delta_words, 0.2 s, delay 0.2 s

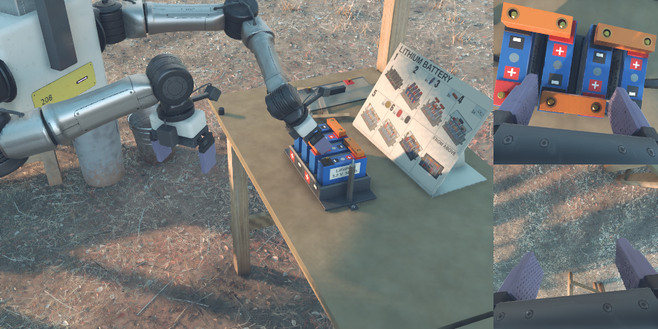R -137 625 898, 7 100 2, 88 -5 -47, 94. L 173 859 1314, 56 80 19, 32 0 -95, 89. Base. Camera 1843, -2 58 81, 100 3 0

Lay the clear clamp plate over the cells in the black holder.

L right 4 up 45 away 20 tipaway 0 close 40 B500500500
